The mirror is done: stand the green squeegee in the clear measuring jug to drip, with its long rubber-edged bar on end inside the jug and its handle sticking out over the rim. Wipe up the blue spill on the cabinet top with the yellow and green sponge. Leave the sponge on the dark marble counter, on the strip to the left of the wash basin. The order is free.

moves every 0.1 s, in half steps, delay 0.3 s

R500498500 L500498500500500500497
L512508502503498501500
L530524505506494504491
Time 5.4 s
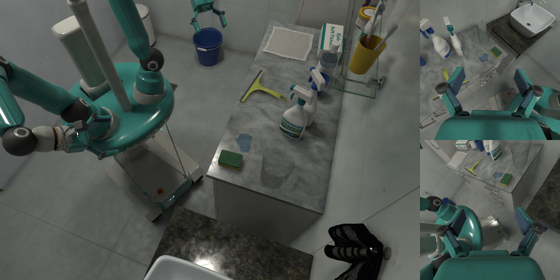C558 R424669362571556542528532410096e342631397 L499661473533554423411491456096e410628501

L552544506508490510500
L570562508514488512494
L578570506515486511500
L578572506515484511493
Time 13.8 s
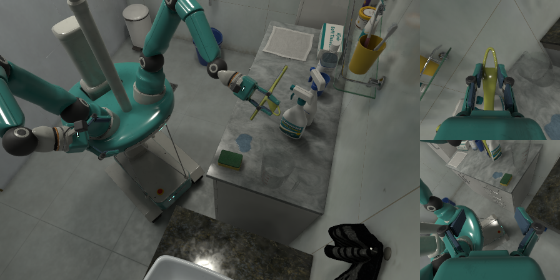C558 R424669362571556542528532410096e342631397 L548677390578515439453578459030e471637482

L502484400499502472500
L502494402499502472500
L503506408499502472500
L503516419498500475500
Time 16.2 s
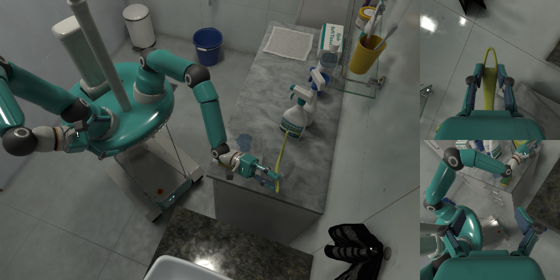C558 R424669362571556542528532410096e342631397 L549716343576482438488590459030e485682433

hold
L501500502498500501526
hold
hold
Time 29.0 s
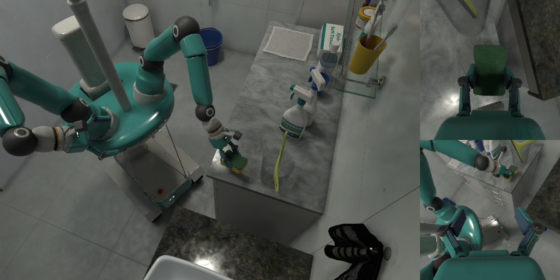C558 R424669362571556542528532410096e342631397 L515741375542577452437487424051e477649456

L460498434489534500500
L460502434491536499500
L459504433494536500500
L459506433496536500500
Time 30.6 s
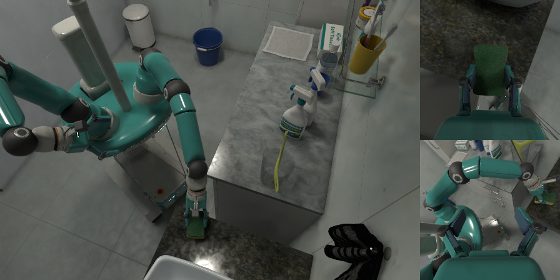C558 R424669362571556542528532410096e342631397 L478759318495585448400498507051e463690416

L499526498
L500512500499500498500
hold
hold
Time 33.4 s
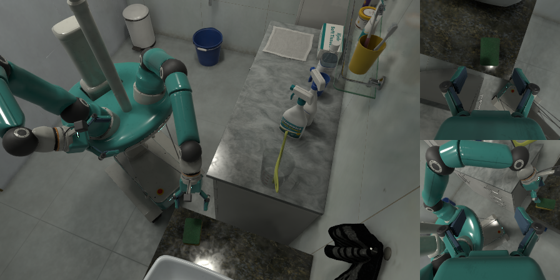C558 R424669362571556542528532410096e342631397 L478739330495587451400499509090e465668426

hold
hold
hold
hold
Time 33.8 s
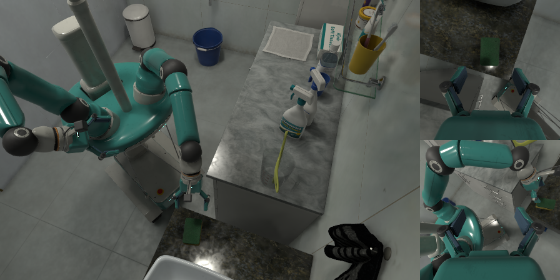C558 R424669362571556542528532410096e342631397 L478739330495587451400499509090e465668426

hold
hold
hold
hold
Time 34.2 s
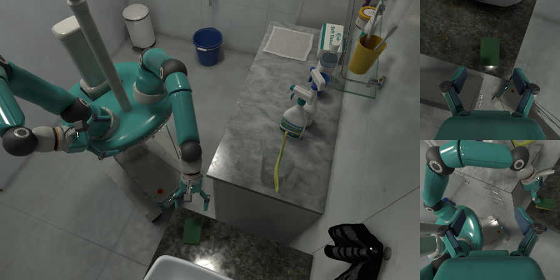C558 R424669362571556542528532410096e342631397 L478739330495587451400499509090e465668426

hold
hold
hold
hold
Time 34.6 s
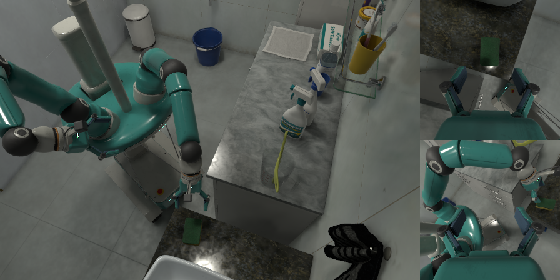C558 R424669362571556542528532410096e342631397 L478739330495587451400499509090e465668426

done
